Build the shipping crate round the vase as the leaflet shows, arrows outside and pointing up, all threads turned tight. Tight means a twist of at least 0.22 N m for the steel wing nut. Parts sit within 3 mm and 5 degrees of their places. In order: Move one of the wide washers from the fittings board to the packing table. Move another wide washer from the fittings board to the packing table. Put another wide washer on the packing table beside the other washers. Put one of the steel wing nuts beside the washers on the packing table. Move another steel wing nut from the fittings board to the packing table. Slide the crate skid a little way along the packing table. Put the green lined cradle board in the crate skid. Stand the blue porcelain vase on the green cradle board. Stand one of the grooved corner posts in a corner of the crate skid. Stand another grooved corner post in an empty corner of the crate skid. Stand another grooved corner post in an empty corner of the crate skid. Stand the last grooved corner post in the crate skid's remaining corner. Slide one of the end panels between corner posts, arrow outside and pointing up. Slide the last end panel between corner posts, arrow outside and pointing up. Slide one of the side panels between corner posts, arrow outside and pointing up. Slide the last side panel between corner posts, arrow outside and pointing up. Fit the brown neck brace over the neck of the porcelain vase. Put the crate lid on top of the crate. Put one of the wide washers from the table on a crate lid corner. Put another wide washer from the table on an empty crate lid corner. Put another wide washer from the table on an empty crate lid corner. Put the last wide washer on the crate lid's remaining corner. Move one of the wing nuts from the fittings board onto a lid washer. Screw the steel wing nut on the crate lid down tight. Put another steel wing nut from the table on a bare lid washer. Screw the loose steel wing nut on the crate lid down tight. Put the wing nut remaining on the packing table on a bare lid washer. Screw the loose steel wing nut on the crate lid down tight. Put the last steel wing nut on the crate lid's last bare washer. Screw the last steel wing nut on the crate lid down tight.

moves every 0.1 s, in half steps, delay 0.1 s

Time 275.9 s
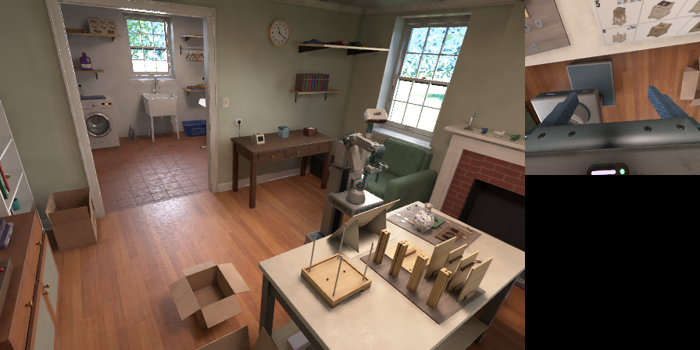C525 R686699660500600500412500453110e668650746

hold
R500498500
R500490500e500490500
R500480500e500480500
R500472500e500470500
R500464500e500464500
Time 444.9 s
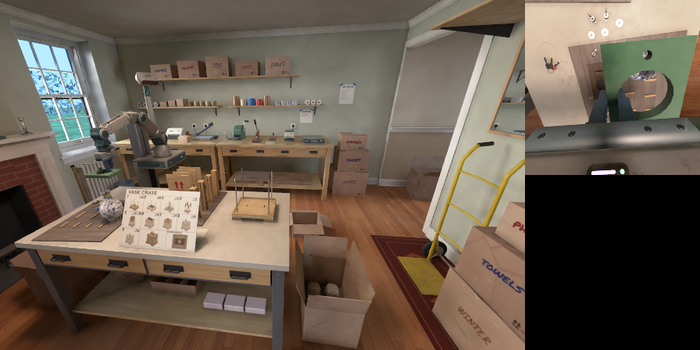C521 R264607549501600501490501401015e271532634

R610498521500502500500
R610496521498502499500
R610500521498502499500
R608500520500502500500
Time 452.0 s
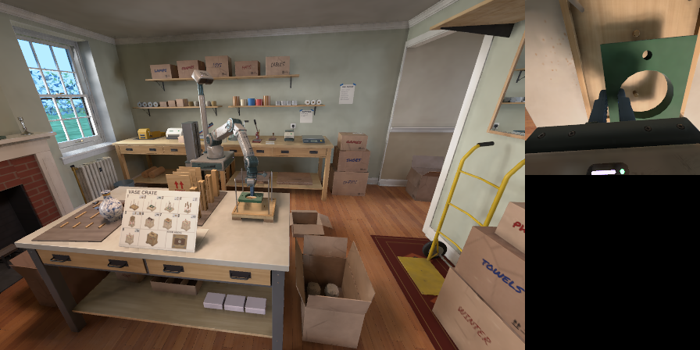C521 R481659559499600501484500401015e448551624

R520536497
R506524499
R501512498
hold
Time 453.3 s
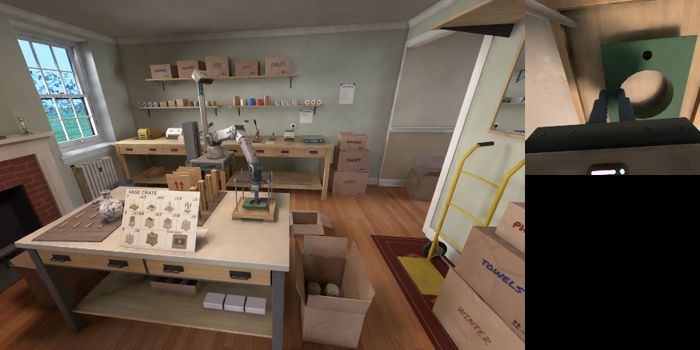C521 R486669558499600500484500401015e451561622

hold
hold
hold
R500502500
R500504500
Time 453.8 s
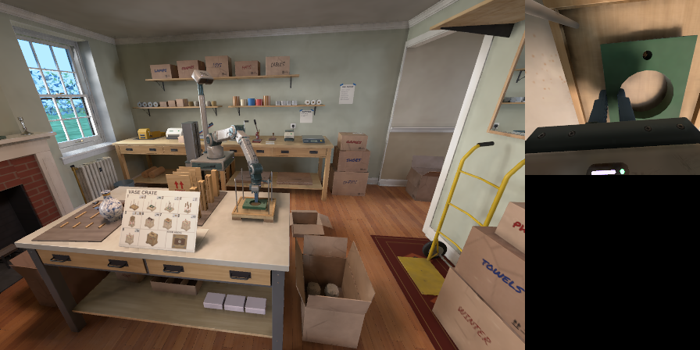C521 R486669558499600500484500401015e451562622

R500506500
R500508500
R500508500
R500506500500500500520
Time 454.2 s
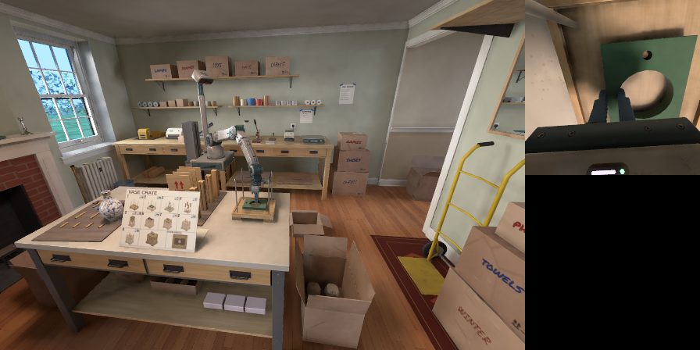C521 R486671558499600500484500401015e451563622

R500502500
hold
hold
R500498500
R500490500
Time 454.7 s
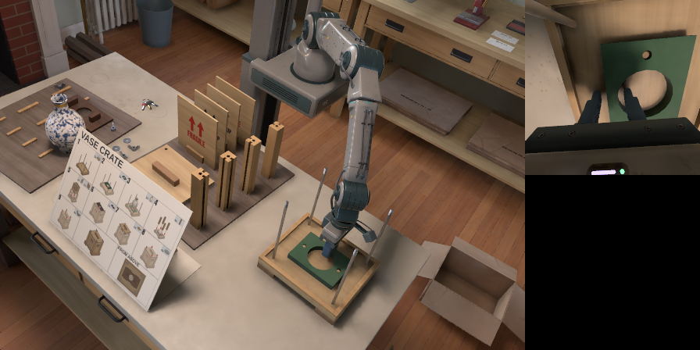C544 R582765447500600501435500424035e586656520

R500474500
R500446502
R500422502e506448519
R500402502e508440523
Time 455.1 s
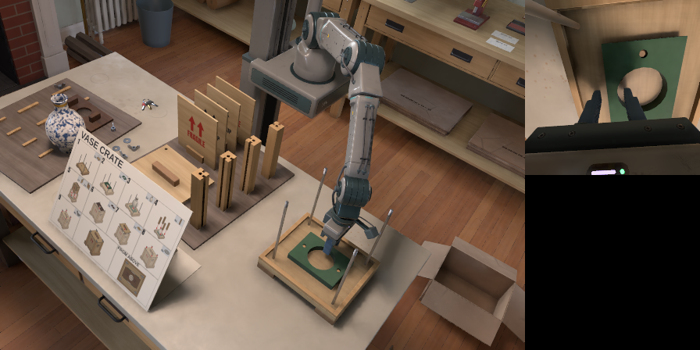C544 R582757447500600501435500424035e586649522

R500396500
R500394500
R498394500500500500540
R500392502
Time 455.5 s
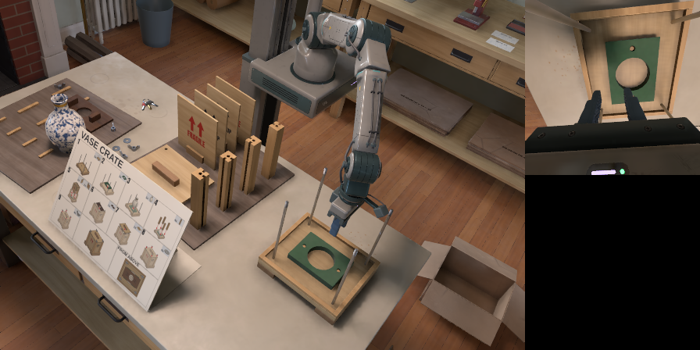C544 R582738447500600501436500424035e586640526

R498390502
R494394503502502500500
R487404505502504498500
R477418508500508498500
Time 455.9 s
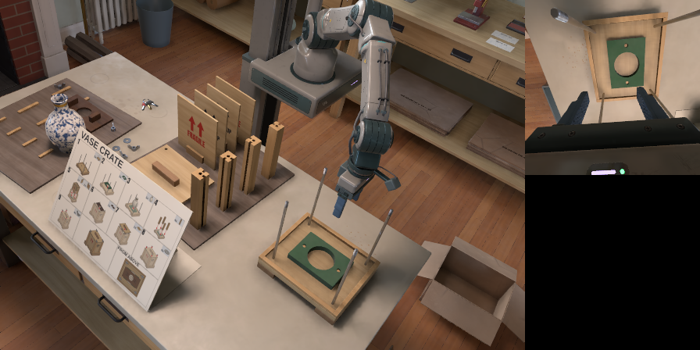C544 R581715448499600500435500424075e585630532

R464432512498510500500
R448448519498516500500
R431462523498520498500
R415478527498524496500
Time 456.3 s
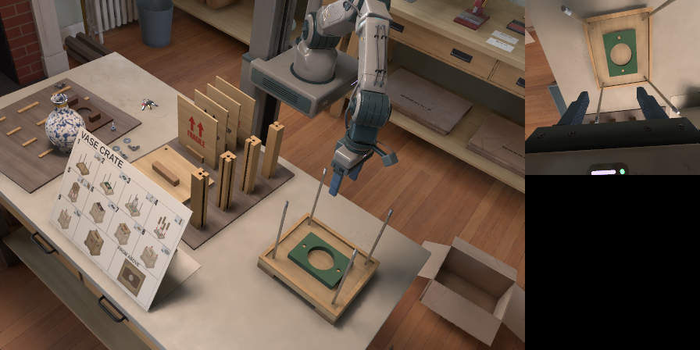C544 R574700450500600500430500429075e582622536

R406488530498526498500
R402496534498528498500
R400500534498528498500
R398500533496530498500
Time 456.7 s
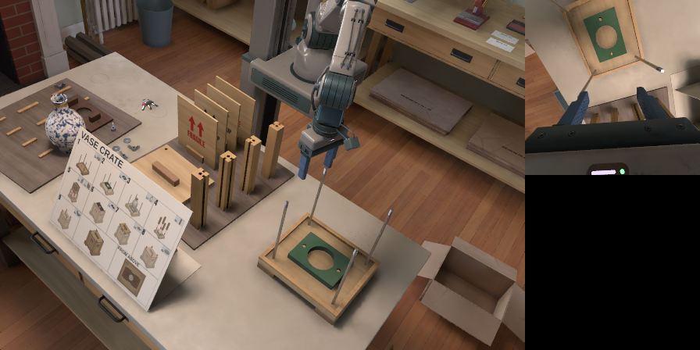C544 R553697457502600498416501446075e572615542

R398500533496530498500
R396500535496530500500e469490511
R394500535496530500500
R396500533496530500500
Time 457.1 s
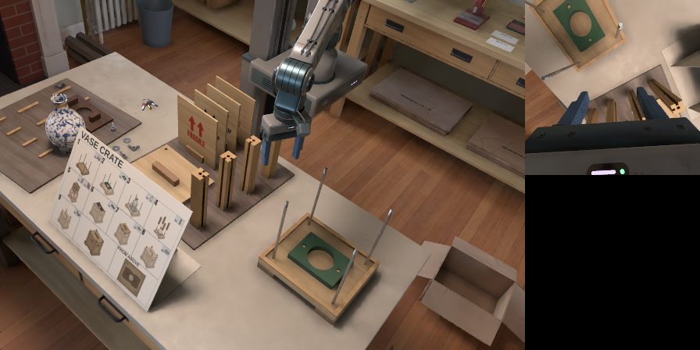C544 R531697465502600494406500465075e564612545

R396500535496530500500
R398500533496528500500
R398498533496528500500
R394500535496530500500
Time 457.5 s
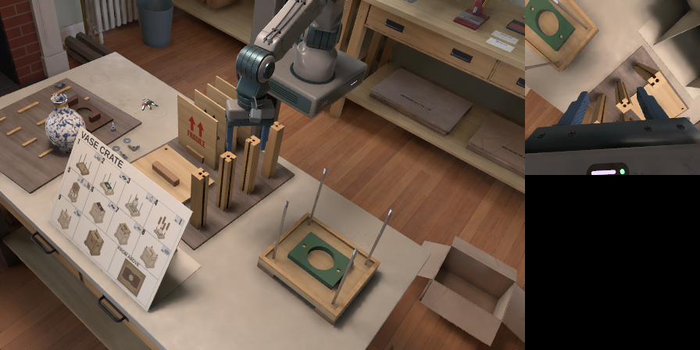C544 R512697471502600491401500483075e558612546

R394500535496530500500
R394500533496530500500
R396500533496530502500
R396500533496530502500
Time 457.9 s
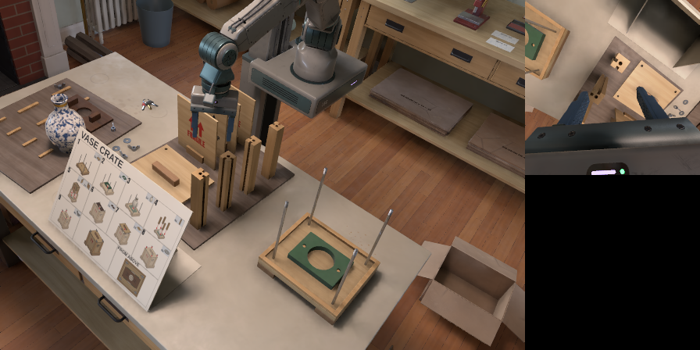C544 R489697478500599488400501505075e548614547

R398500533496528502500
R396500535498530502500
R394500535498530502500
R394500533496530502500
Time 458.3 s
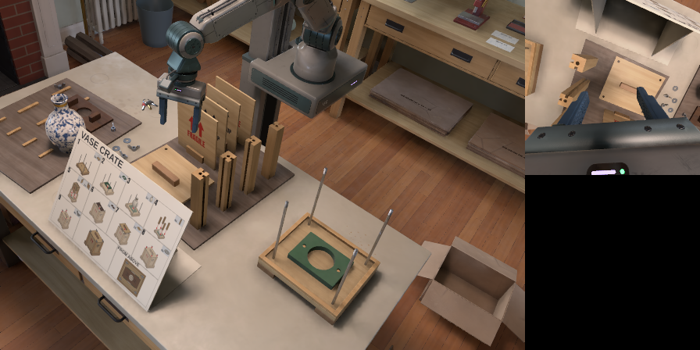C544 R467697486496599487404500527075e537619547

R396500533496530502500
R396500535496530504500
R398500533496528504500
R400500532496528504500
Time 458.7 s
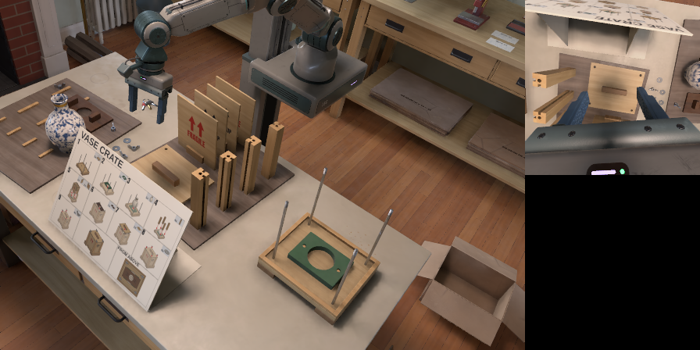C544 R442697494492599485413500550075e520630549

R406500530496526502500
R429500523498520502500
R456500513498512502500
R481498504
